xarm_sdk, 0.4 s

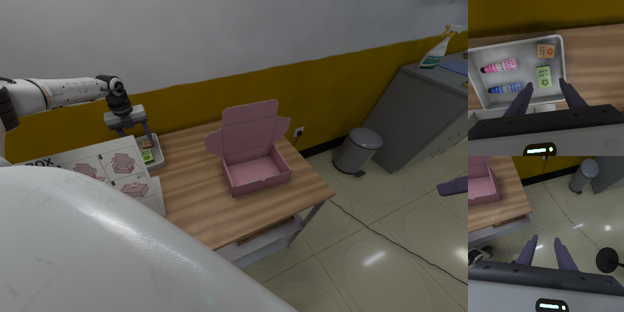R 530 -248 1054, 34 6 -94, 44 -89 10, 44. L 388 650 830, 0 -1 -100, 85 -53 0, 70. Base. Head 32 49. Camera 137 41 1363, 56 35 -75, 52 -85 0
right.set_servo_cartesian([530.1, -248.0, 1053.5, 173.8, -19.0, 28.0])
right.set_gripper_position(295)
left.set_servo_cartesian([388.4, 649.6, 830.1, 179.8, 0.2, 58.0])
left.set_gripper_position(465)
base.move(0.0, 0.0, 0.0)
head.move(31.5, 48.6)

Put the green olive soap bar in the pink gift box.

right.set_servo_cartesian([530.2, -247.9, 1053.5, 173.8, -19.0, 28.0])
left.set_servo_cartesian([388.1, 655.3, 826.0, 180.1, -0.1, 58.8])
